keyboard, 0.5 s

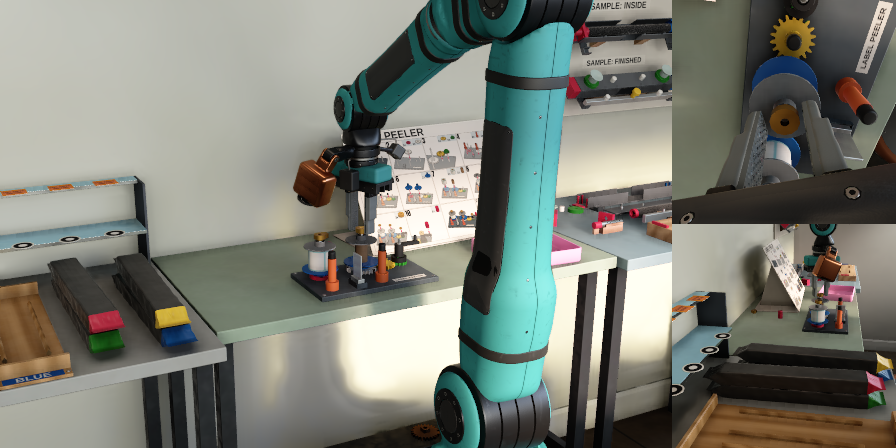R 44 470 1575, 0 100 1, 75 0 -66, 29. Camera 568, 0 28 96, 100 1 0

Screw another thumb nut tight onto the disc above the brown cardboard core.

> a1 q28
